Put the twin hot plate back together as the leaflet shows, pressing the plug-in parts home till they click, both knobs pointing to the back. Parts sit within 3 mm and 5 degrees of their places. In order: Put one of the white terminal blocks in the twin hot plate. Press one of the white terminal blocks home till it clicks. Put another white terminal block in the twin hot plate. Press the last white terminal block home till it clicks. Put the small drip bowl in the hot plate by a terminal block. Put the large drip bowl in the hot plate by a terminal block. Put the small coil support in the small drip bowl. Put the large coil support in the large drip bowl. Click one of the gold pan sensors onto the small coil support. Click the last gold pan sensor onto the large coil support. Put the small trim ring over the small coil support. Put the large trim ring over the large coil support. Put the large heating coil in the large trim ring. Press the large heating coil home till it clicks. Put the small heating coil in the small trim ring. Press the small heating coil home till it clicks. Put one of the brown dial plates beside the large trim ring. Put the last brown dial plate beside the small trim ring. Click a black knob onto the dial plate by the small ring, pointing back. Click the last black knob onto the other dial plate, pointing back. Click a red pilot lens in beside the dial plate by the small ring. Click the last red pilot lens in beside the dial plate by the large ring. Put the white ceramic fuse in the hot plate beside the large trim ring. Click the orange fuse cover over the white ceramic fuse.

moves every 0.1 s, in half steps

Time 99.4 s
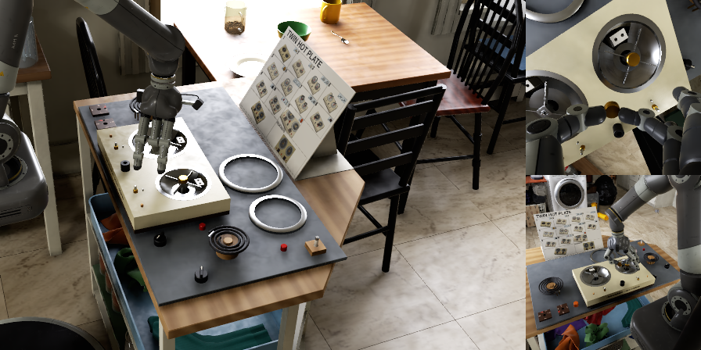C537 R455766626498599487483487402016t500478658i530595676m500517661r470595676e391637593

R487514602501496502500e527518539
R488518597503494500500
R489518588
R492524572502496499500
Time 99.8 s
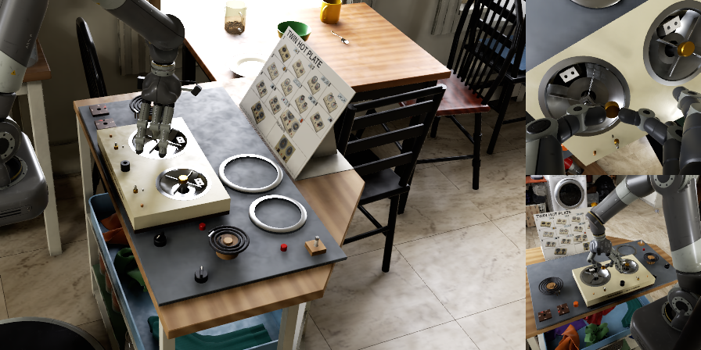C537 R452770647497599487486487402016t500478658i530595676m500517661r470595676e396642603

R494528552
R496526531
R499522516
R499512506
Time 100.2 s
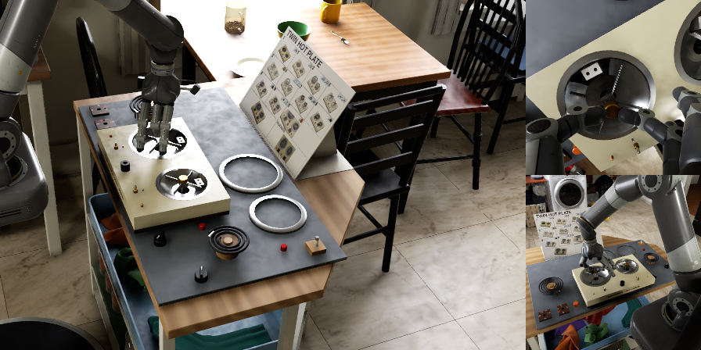C537 R452775656498599487487487402016t500478658i530595676m500517661r470595676e400645609

hold
hold
hold
R500504500501500502500
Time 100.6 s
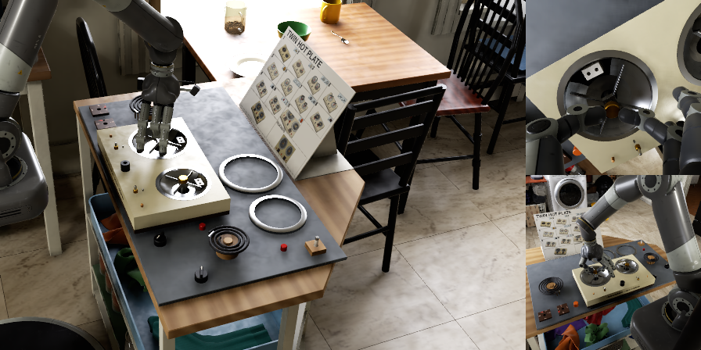C537 R451776656498599487487487402016t500478658i530595676m500517661r470595676e400645609

R500508500500500503500
R500510500
R500510500
R499510498
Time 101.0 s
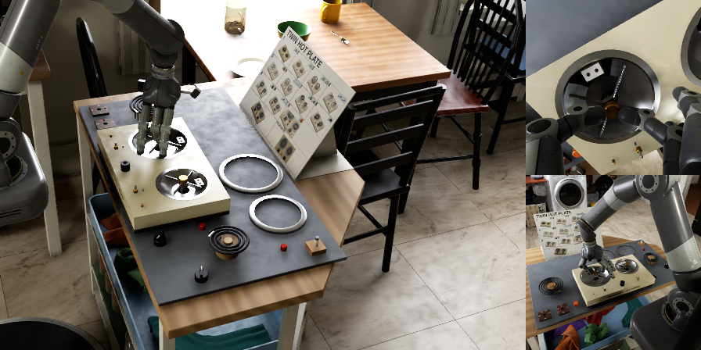C537 R451778656497599487487487402016t500478658i530595676m500517661r470595676e401646610

R499512498
R500514500
R499514498
R499520498
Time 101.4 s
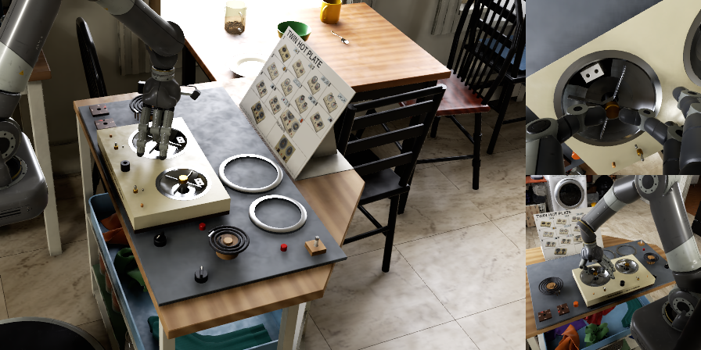C537 R451779656497599488487487402016t500478658i530595676m500518661r470595676e401646610

R499522498
R499522498
R498520497
R498512497
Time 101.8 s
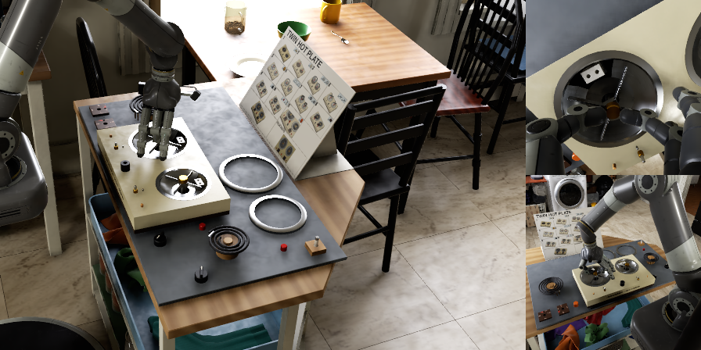C537 R452779656497599488487488402017t500479657i530595676m500519659r470595676e402647611

R498506497
R498500497
R498494497
hold
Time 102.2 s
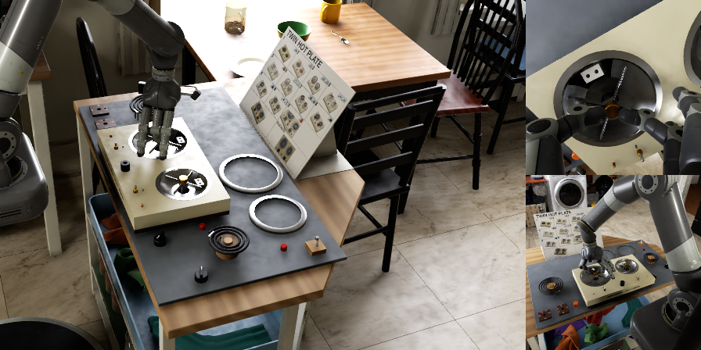C537 R452779656497599487487487402016t500478658i530595676m500517661r470595676e401646610

R497496500
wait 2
Rt500507496m500489494
Rt500500499m500499500
Rt500498500m500502500
Rt500497500m500503500
Rt500496500i500502499m500505500r500502499
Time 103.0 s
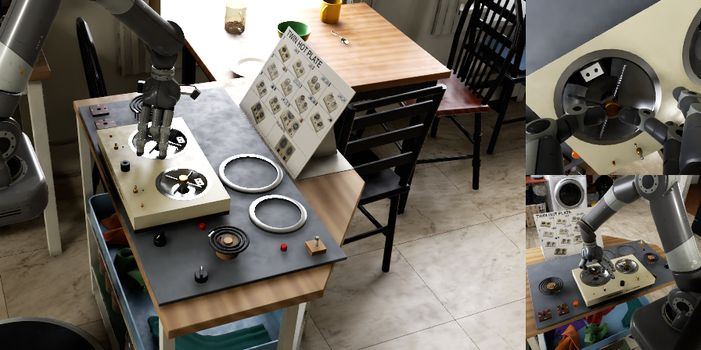C537 R451778656497599487487487402018t500477658i530595676m500518661r470595676e401646610

Ri500514493m500506499r500514493
Ri500520489r500520489
Ri500519488r500519488
Ri500515489r500515489
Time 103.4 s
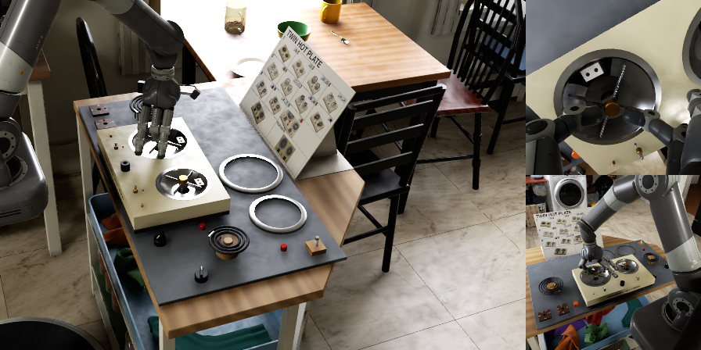C537 R451778656497599487487487402027t500474658i530614666m500524660r470614666e401646610

Ri500510492r500510492
R503490498500498500500t500503500m500497499
R506470495500496500500t500506498i500499501m500492497r500499501
R522458486500490500500t500502499i500502499m500496498r500501499
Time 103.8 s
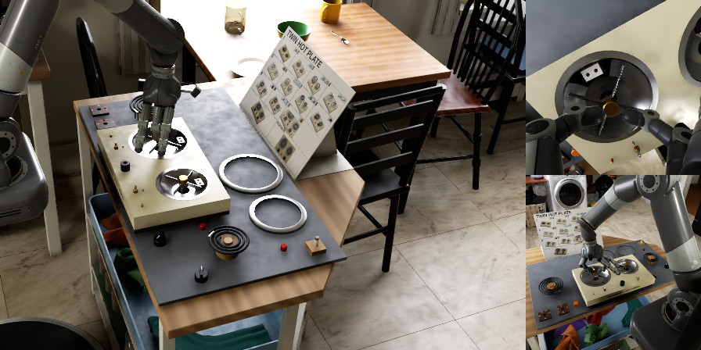C537 R452775655497599487489487401022t500476658i530623659m500521659r470623659e400645609

R543460470500478500500t500506497i500496503m500492496r500496503
R561474458500468500500t500499501i500502498m500503502r500503497
R568486454500464500500i500503497r500503497
R568496451502464499500i500508493
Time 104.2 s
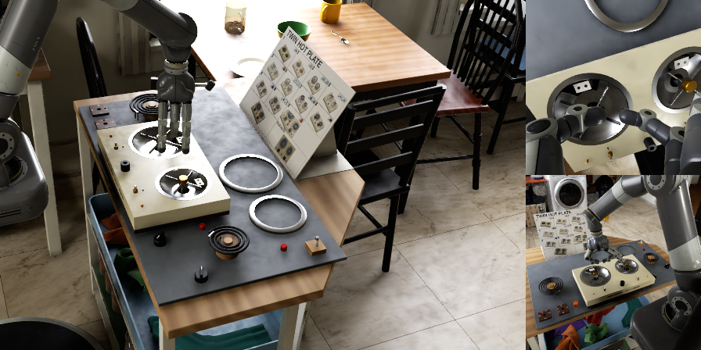C537 R464769647500599487510487401019t500478657i530620661m500519659r470623658e402644604

R571500451502464499500i500505496
R571502451500464500500i500504496
R571504451500464500500i500501499
R571506451502464499500
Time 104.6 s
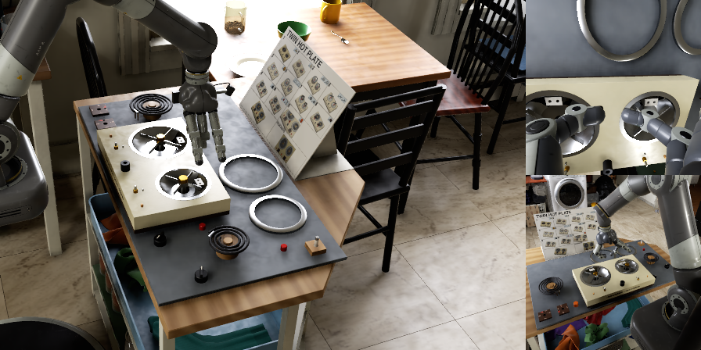C537 R480770636503599488538488408022t500476658i530625657m500521660r470624657e408646600

R570508450502464499500
R570510450502464499500e539516473
R571512451502464499500
R571520451502464499500
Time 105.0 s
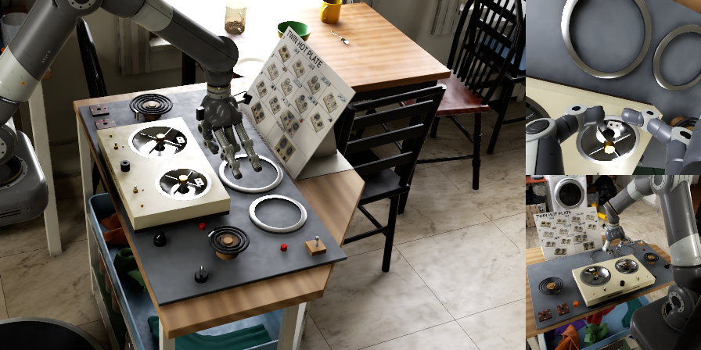C537 R495772626506599491562489422022t500476658i530625657m500521660r470624657e417649595

R571534451500464500500
R568548451500464500500
R565556453502466499500
R555556460502472499500
